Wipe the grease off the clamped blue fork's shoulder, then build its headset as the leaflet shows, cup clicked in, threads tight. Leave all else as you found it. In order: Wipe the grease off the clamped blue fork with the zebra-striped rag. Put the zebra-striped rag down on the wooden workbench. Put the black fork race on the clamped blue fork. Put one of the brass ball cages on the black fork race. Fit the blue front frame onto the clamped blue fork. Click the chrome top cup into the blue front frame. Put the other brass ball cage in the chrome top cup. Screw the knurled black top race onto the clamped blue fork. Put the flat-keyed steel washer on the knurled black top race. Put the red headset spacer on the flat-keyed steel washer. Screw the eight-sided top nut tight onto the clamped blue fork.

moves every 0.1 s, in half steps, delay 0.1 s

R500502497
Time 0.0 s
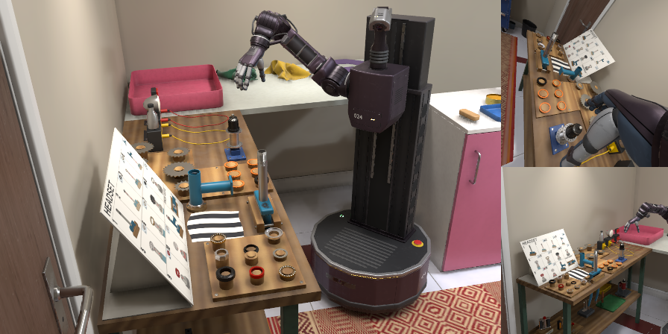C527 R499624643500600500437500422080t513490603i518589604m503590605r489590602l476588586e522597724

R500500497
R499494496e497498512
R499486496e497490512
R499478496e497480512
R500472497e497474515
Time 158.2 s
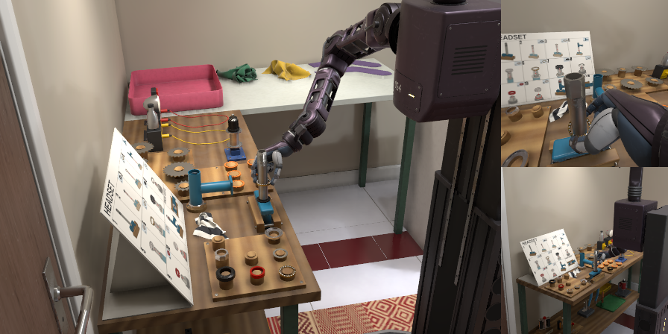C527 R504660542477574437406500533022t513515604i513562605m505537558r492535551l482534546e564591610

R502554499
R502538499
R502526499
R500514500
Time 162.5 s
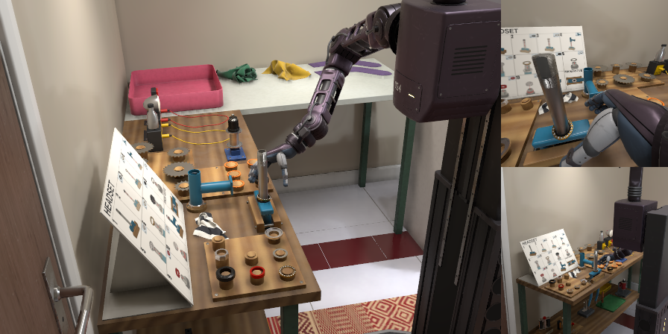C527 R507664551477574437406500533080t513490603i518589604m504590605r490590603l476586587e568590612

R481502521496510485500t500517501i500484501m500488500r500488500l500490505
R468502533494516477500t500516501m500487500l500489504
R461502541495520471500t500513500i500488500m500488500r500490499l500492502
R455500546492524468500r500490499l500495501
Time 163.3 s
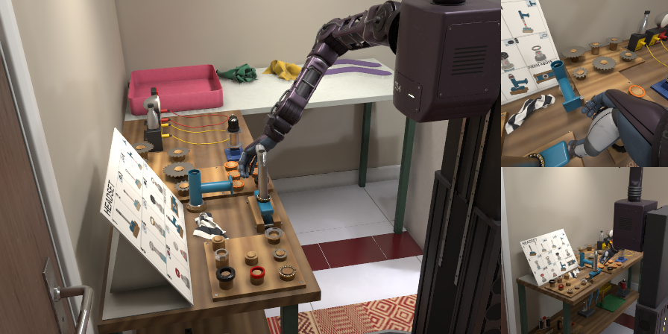C527 R495664564487575435422532553049t513509604i517570605m503573605r490572602l476572592e560583612

R447504520492526468500t500499500
R443506505492524468500
R441506493493524465500
R439506487493524465500t500499500
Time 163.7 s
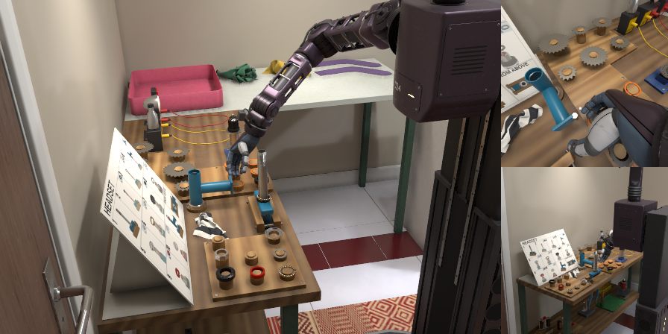C527 R486665568491574433438548562047t513510604i517570605m503570605r490570602l476572592e552583609

R438508486491526466500
R439508485492524468500
R442506485492522471500
R454504488494518477500
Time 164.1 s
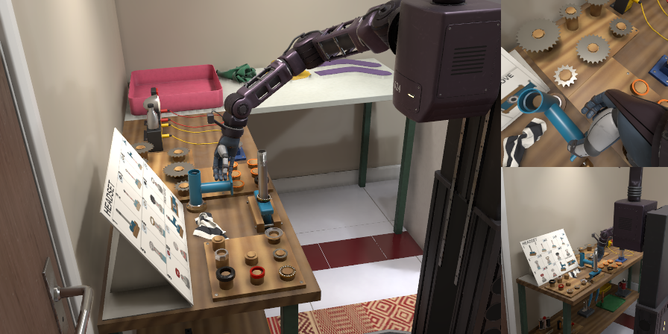C527 R474666566497572430461563567048t513509604i517570605m503570605r490570602l476572592e541588600

R467504491496514483500
R482502494498508491500
R495502497499504496500
hold
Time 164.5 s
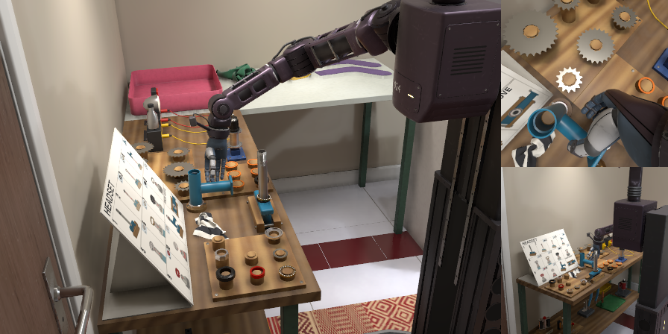C527 R466666564499569428476570568048t513509604i517570605m503570605r490570602l477572592e534591592

hold
R502500499
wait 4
R503500500
hold
hold
hold
R502514483
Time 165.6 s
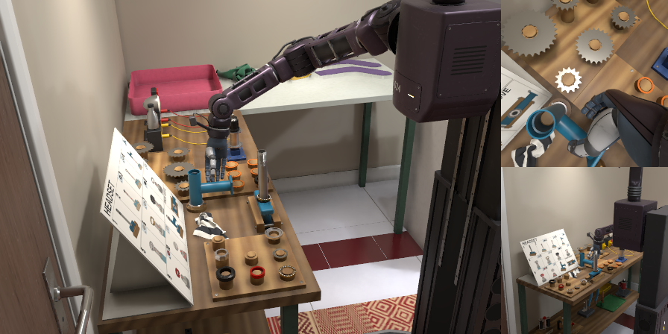C527 R467666564499569428477570568048t513509604i517570605m503570605r490570602l477572592e534591592

R503528469
R504540456
R502542455501498502500e486518473
R502540458
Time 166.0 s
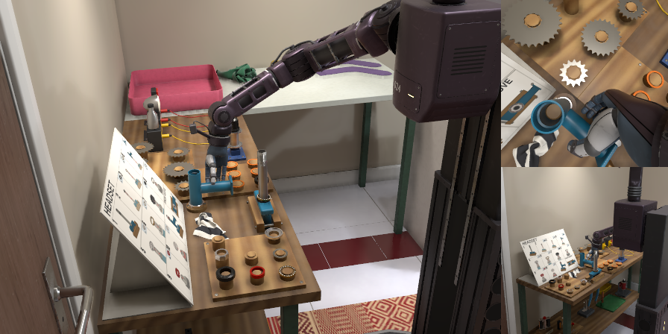C527 R467671559499569428477570568048t513509604i517570605m503570605r490570602l477572592e533594589

R501532466
R502520480
R503510490
hold
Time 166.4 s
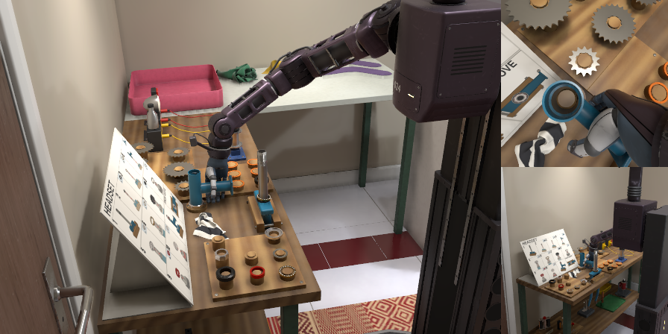C527 R467677553499570428476570568048t513509604i517570605m503570605r490570602l477572592e531597585

hold
Rt500505500i500495500m500495500r500495500l500496500
hold
Rt500505500i500495500m500495500r500495500l500496500
Rt500504500i500495500m500495500r500495500l500496500
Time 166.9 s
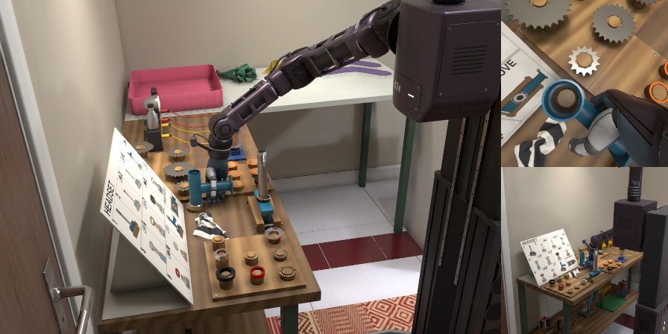C527 R467677553499570428476570568041t513512604i517566605m503566605r490567602l477569592e531597584

Rt500504500i500495500m500495500r500495500l500496500
Rt500504500i500495500m500495500r500495500l500496500
Rt500504500i500495500m500495500r500495500l500496500
Rt500504500i500495500m500495500r500495500l500496500
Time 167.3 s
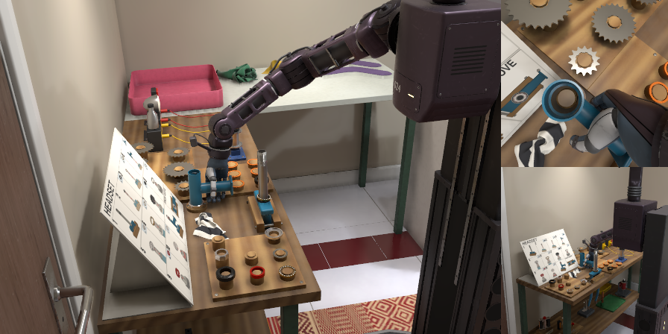C527 R467677553499570428476570568031t513517604i517560605m503560605r490561602l476564592e531597584

Rt500504500i500495500m500495500r500495500l500495500
Rt500504500i500495500m500495500r500495500l501495500
Rt500504500i500495500m500495500r500495500l501494500
Rt500504500i500495500m500495500r500495500l500494500
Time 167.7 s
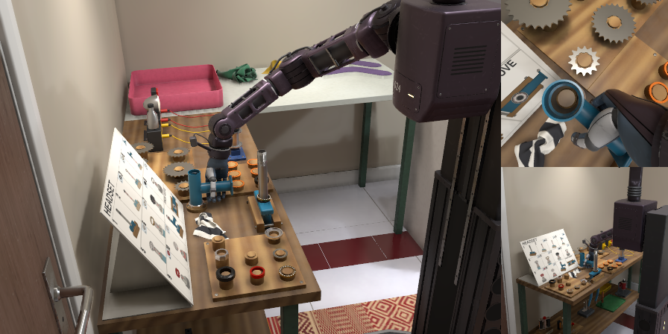C527 R467677553499570428476570568020t513521604i517554605m503554605r490555602l477558592e531597584

Rt500504500i500495500m500495500r500495500l500495500
Rt500504500i500495500m500495500r500495500l500494500
Rt500505500i500494500m500495500r500495500l500494500
Rt500505500m500495500r500495500l500494500
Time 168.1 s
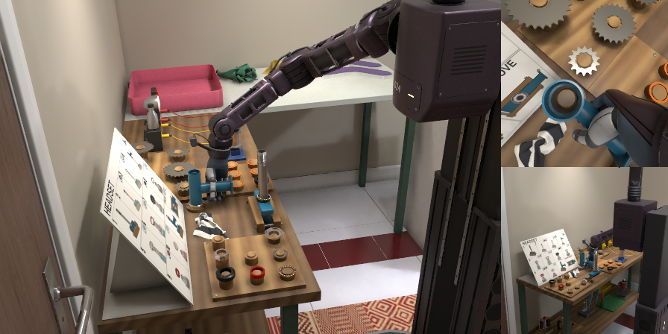C527 R467677553499570428476570568010t513526604i517548606m503548605r490549602l477551592e531597584

Rt500503500i500500499m500495500r500495500l500495500
Rt501515495i499489496m500497498r500494500l500494500
R502500499500500500500t504530485i499482491m500494495r500496500
Rt506537476i499477488m501492494l502496498
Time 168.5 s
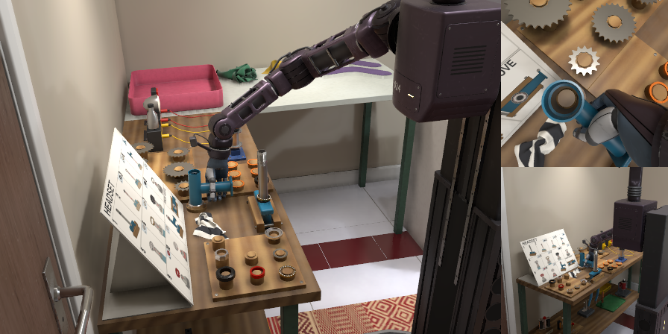C527 R467677553499570428476570568002t513530604i517546605m503542605r490542602l476545592e531597584

Rt504533479l503496498
Rt504529482m500496498l503495498
Rt503527483i499479488l501497499
hold
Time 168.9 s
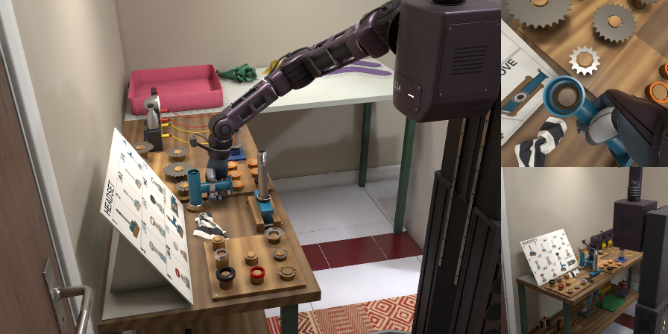C527 R467677553500570428476570568000t514537601i517543604m505538601r490540602l477543592e531597584

Ri499479489
hold
R500486500
R500462500
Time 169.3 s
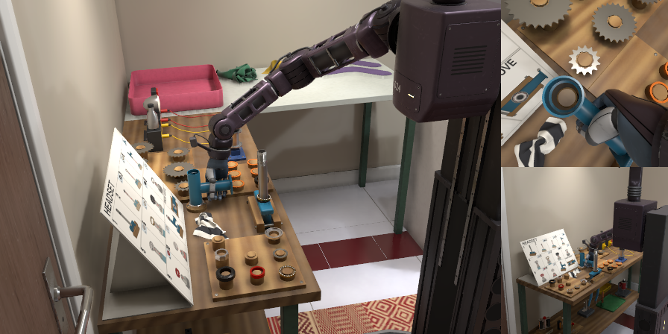C527 R467677553500570428476570568000t514537601i517543604m504536601r490540602l477542591e531597584

R500436500t503526484
R502420499
R502410499
R502408499
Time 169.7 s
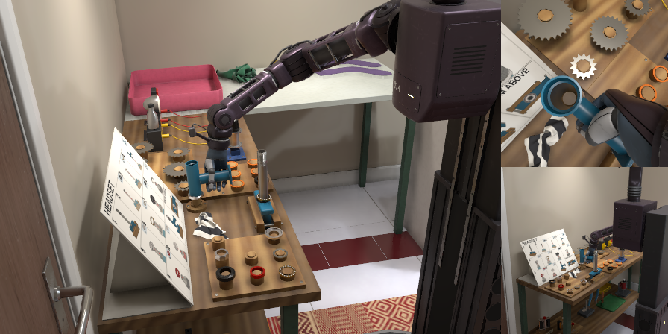C527 R467668553500570428476570568000t514537601i517543604m504536601r490540602l477541591e532592589

R507414499500494500500
R517424499500484500500
R527440499500472500500t503525486i499478488l501498499
R533456497500464500500
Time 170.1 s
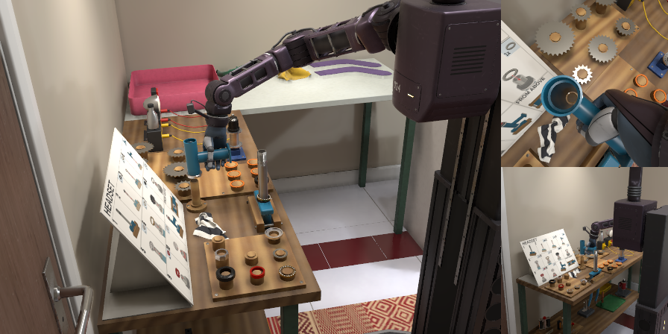C527 R468651553502570428473570567000t514537601i517543604m504536601r490540602l477541591e534585595

R536470497500460500500e513474520
R539476497500460500500
R539476497500460500500
R539476497500458500500t503526485i499477487r500499500l500499500
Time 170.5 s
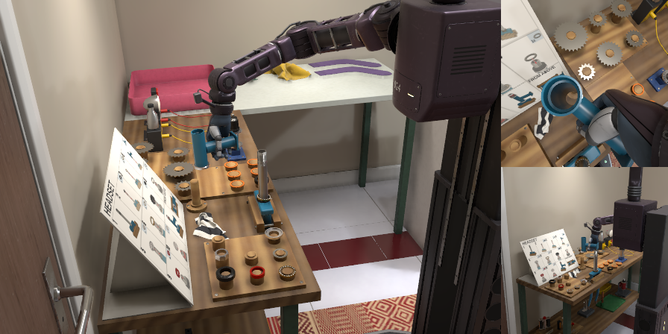C527 R475644553520570431458570558000t514537601i517543604m504536601r490540602l477541591e536580599

R537474496498458501500
R537474496500458503500
R539474494501460502500
R540476496500460500500
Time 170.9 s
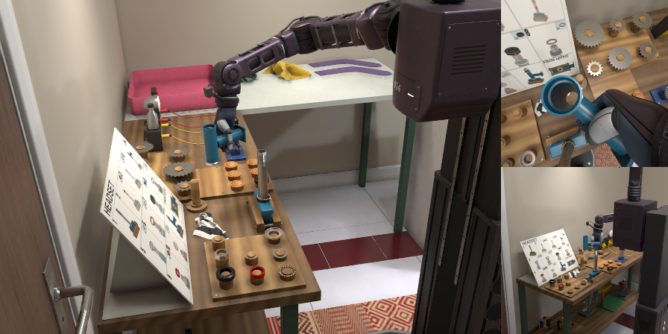C527 R483640553537570438443569544000t513537601i517543604m504536601r490539602l477541591e539578602

R539476494500460500500
R539476497500460500500
R537476496500460500500
R539476494500458500500t503526486l501497499
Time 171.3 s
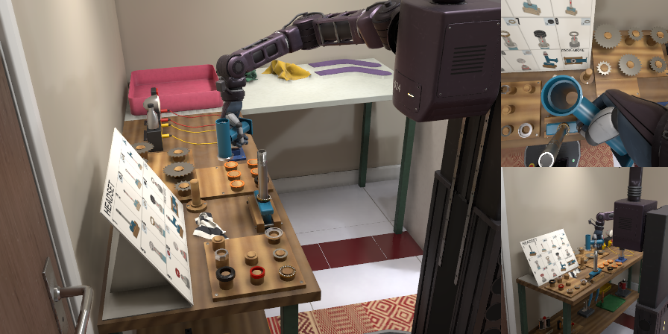C527 R490635553552570451433569528000t513537601i517543604m504536601r490539602l477541591e541576604

R539476494500458500500
R539476494500460503500e507478509
R539476494500460503500e505470509
R539474494500460500500e503472508
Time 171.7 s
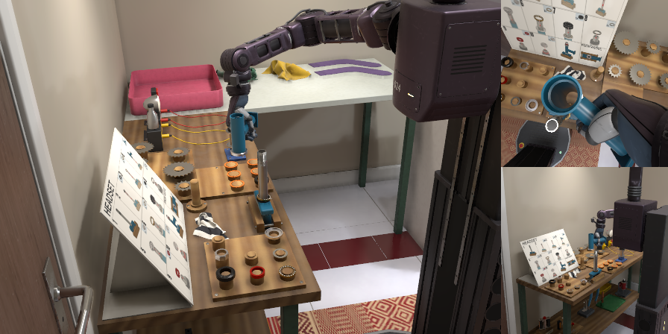C527 R497631553562570464428569511000t513537601i517543604m504536601r490539602l477540591e542573605

R539476494500460500500e506476508
R538476493500462500500e504480505
R532488495500468500500e504482505
R522504495500478500500
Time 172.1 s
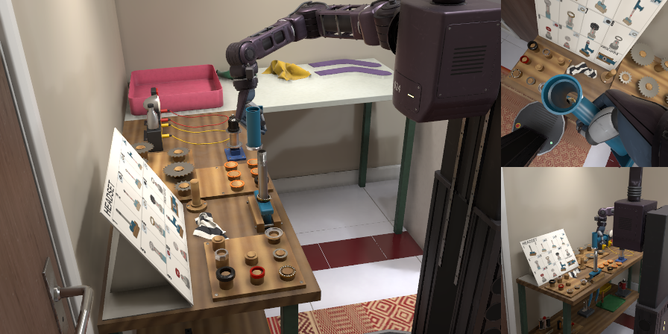C527 R506626553569570484428568489000t513537601i517543604m504536601r490539602l477540591e543569607

R512514496
R505510496500496500500
hold
hold
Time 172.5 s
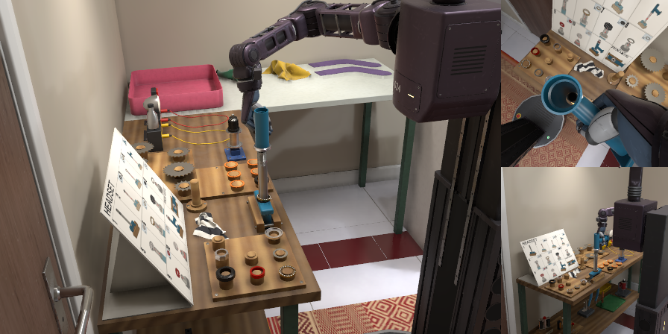C527 R508627553571570490429568482000t513537601i517543604m504536601r490539602l477540591e543568607

R502500499t502525486i498477487
hold
hold
R499504496498500501500
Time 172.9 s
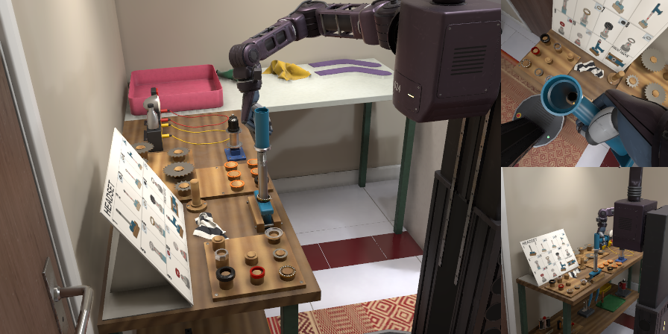C527 R508627553571570491430569482000t513537601i518543604m504536601r490539602l477540591e543568607

R498506494497500500500
R499506493
hold
hold
